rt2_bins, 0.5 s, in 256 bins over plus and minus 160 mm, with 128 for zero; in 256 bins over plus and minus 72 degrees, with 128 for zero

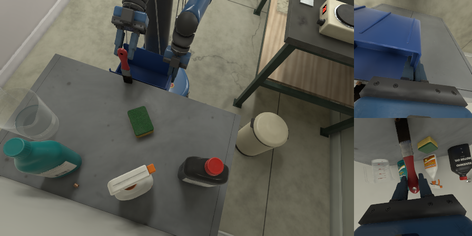R 482 -15 1061, 88 -7 -47, 9 100 2, 30. L 409 138 862, 39 -10 -92, 17 98 -3, 7. Camera 871 139 1564, -38 6 -92, -12 99 12

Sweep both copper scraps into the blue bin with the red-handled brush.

0 143 126 144 126 125 126 255 128 128 128 128 128 128 254
